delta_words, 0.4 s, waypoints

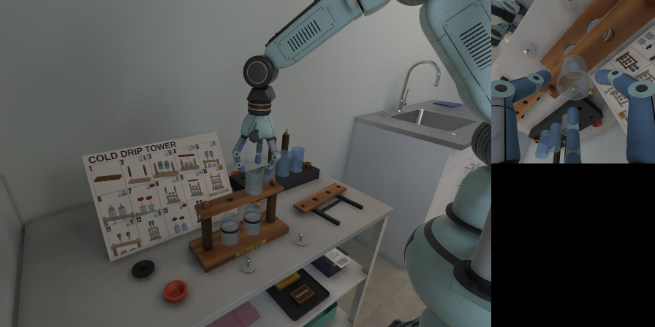R 38 318 673, -1 100 1, -77 -1 64, 65, tips 0 -40 146, 35 20 147, -35 20 147. Base. Camera 568, 1 42 91, 100 -3 0

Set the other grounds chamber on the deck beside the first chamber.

R right 14 up 28 away 68 tipaway 0t500500500i500500500m500500500 B500500500
